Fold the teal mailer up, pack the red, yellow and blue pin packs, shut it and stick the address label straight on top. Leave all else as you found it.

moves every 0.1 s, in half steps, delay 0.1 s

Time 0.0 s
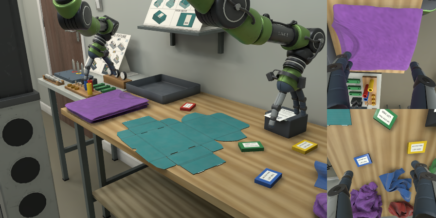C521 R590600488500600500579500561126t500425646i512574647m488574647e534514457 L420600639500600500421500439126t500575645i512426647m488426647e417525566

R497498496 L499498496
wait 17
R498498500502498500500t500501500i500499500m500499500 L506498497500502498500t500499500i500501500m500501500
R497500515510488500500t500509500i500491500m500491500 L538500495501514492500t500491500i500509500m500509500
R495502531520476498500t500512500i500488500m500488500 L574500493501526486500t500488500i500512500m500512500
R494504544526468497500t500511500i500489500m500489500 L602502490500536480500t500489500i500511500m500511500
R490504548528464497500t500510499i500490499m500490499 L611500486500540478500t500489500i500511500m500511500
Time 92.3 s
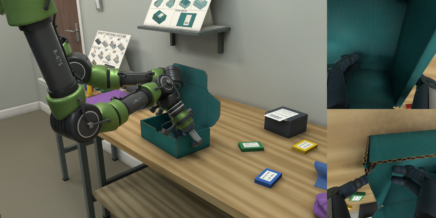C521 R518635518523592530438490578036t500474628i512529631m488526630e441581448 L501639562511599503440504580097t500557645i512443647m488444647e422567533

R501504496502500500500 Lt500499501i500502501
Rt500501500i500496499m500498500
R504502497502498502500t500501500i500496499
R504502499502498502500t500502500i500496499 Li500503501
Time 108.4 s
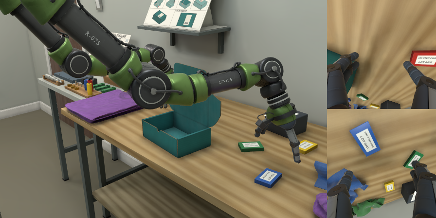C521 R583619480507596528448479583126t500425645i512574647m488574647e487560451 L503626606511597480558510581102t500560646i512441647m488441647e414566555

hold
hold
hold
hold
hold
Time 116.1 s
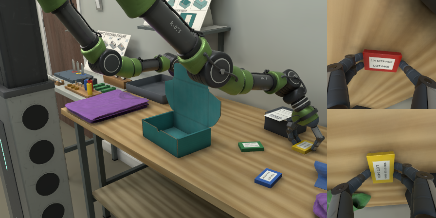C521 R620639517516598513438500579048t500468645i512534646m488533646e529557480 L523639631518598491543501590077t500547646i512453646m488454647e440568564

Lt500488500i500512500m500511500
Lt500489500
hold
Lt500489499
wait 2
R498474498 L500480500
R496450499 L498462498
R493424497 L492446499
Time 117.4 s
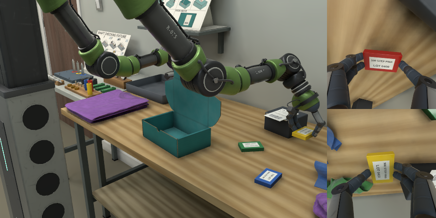C521 R618621516517598513438500579047t500468645i512533646m488533646e524563477 L520627631519598491543500590075t500547645i512455647m488455647e437570562

hold
hold
hold
L498496498
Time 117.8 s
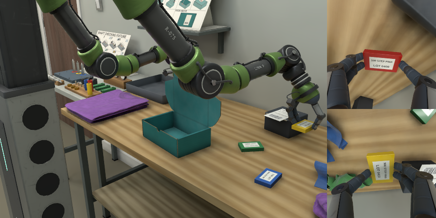C521 R617618515516598513438500579047t500468645i512533646m488533646e523564476 L520625631519598491543500590075t500547645i512455647m488455647e437570562

hold
hold
hold
R496494499
L498496498
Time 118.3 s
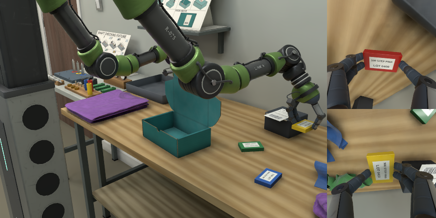C521 R617617515516598513438500579047t500468645i512533646m488533646e523564476 L520625631519598491543500590075t500547645i512455647m488455647e437571562

R495494497
L498496498
hold
hold
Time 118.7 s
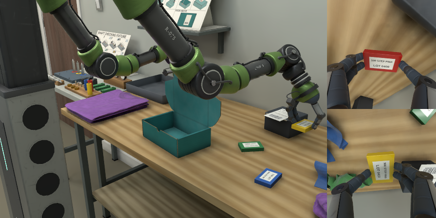C521 R617617515516598513438500579047t500468645i512533646m488533646e523564476 L520625631519598491543500590075t500547645i512455647m488455647e437571562

hold
B495501498
B484504494
B469508488
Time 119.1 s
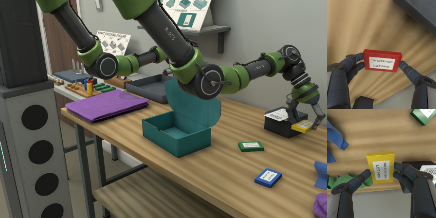C521 R616618513516598512439500579047t500468645i512533646m488533646e520564474 L519626629518598490544501590075t500547645i512455647m488455647e435571560

B456511483
R487486494 B449513480
B448513480
B452512482
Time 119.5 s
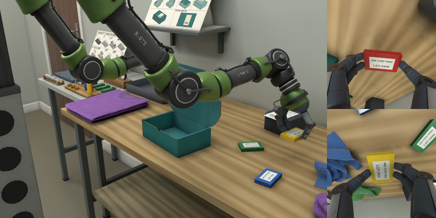C521 R599616494517598512443500582047t500468645i512533646m488533646e505565463 L508624615518598490548500588075t500547645i512455647m488455647e424571552

B462510486
B477506491
hold
hold
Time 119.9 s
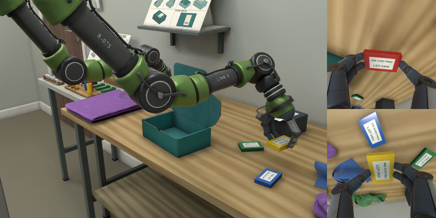C521 R586616481518598511446500584047t500468645i512533646m488533646e490563452 L500624606518598489551500586075t500547645i512455647m488455647e413570545

hold
hold
hold
hold
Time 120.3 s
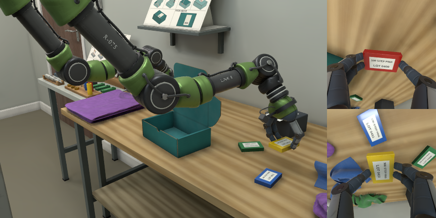C521 R588617482517598511446500584047t500468645i512533646m488533646e490564452 L502625606518598489551500586075t500547645i512455647m488455647e412571545

hold
hold
hold
hold
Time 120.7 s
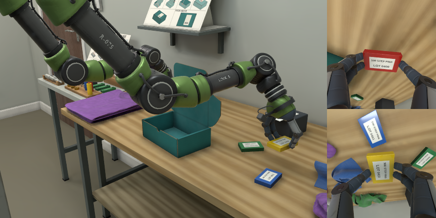C521 R587617482517598511446500584047t500468645i512533646m488533646e490564452 L501625606518598489551500586075t500547645i512455647m488455647e412571545

hold
hold
R472492503502498502500 L467480473496484501500
R451492509505498503500 L438468446494470501500
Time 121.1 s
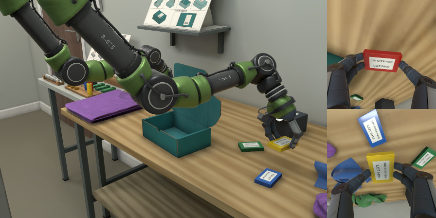C521 R587617482517598512446500584047t500468645i512533646m488533646e489564452 L500624606518598489549501587075t500547645i512455647m488455647e412571544

R433490514507496505500 L423462422490458502500
R429488513509496505500 L427462409490456500500
R429488513509496506500 L442466401490454500500
R429492513509496506500 L455472396490454502500
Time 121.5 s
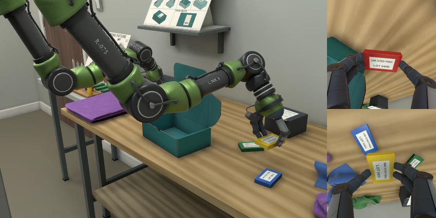C521 R575615485514598517444494583047t500468645i512533646m488533646e481570449 L488618591521597489526505596075t500547645i512455647m488455647e400578534

R429492515509496506500 L471478391488454502500
R429492515509496506500 L485482391488454500500
R431490514507496507500 L496486389488454500500
R429490515507496507500 L509488389490454500500
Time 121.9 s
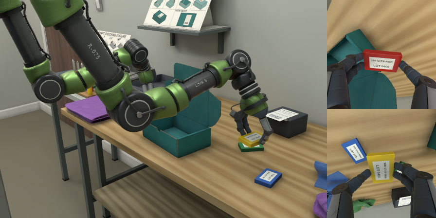C521 R565614487511597521443489581047t500468645i512533646m488533646e475573448 L485615575524596489502511599075t500547645i512455647m488455647e396580528

R429490515507496507500 L523492392490454500500
R429490513509496506500 L536496396490454500500
R429490515509496506500 L550498402488456500500
R429490515509496505500 L563500408488456500500
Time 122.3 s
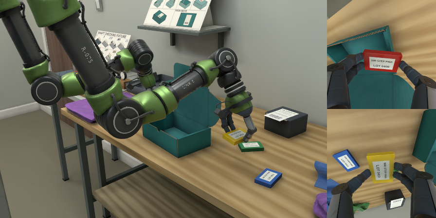C521 R553613490507596526441483579047t500468645i512533646m488533646e468577445 L489614557527596490475517595075t500547645i512455647m488455647e397580523

R429490515509496505500 L575500418488456500500
R433490514507496505500 L581504429490456500500
R453494508505496505500 L559522453500468502500
R474496505503498504500 L530542474510480508500
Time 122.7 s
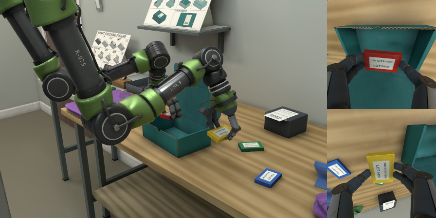C521 R541612492504595531440478577047t500468645i512533646m488533646e461579442 L503615543530595492451522584075t500547645i512455647m488455647e409577522

L508558490516490511500
L501560496519494513500
L500558498518496511500
L500550498516498509500
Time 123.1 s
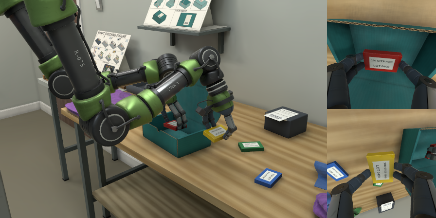C521 R539611493503595531440476576047t500468645i512533646m488533646e459580441 L505625541523597503444511582075t500547645i512455647m488455647e415574520

L500548498514498508500
L498544498512498508500
L498534498
L498526498
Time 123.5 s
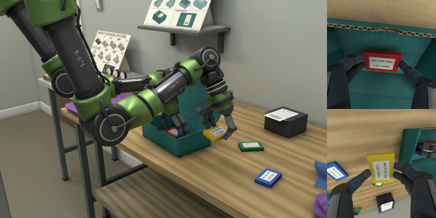C521 R539611493502595531440476576047t500468645i512533646m488533646e459580441 L505634541517598512443500582075t500547645i512455647m488455647e419572518

L496518499
L498516500
hold
hold
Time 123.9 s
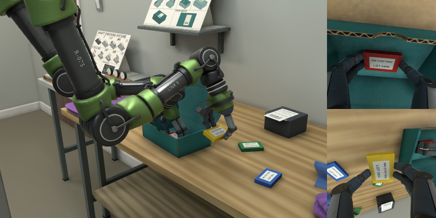C521 R539611493502595531440476576047t500468645i512533646m488533646e459580441 L505638541517598512442500582075t500547645i512455647m488455647e419572518

L496500501
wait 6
Lt500494500i500505499m500505499
Lt500501500i500501500m500500501
Lt500502500i500499500m500499500
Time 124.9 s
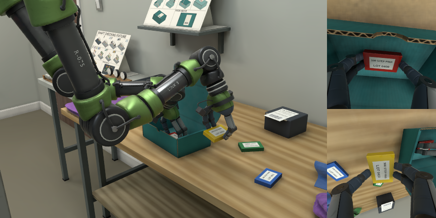C521 R539611493502595531440476576047t500468645i512533646m488533646e459580441 L505638541517598512442500582076t500547645i512454646m488454647e419572518

Lt500503500i500497500m500497500
R498498500 Lt500503500i500496500m500496500
Lt500507500i500491500m500492500
Li500490500
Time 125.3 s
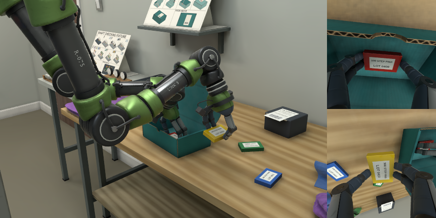C521 R539612493502595531440476576047t500468645i512533646m488533646e459580441 L505638541517598512442500582085t500552645i512451646m488450647e419572518

Li500490500
Li500493500
hold
hold
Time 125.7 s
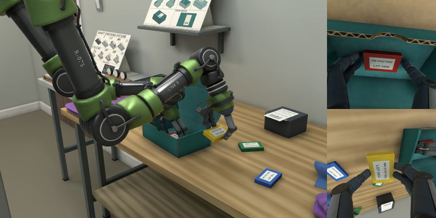C521 R539612493502595531440476576047t500468645i512533646m488533646e459580441 L505638541517598512443500582096t500556645i512441646m488446647e419572518

Li500499500
L498476500495500497500i500501500
L496438503486502490500i500502500
L496402503477506484500i500503500
L493386505472508481500i500503500
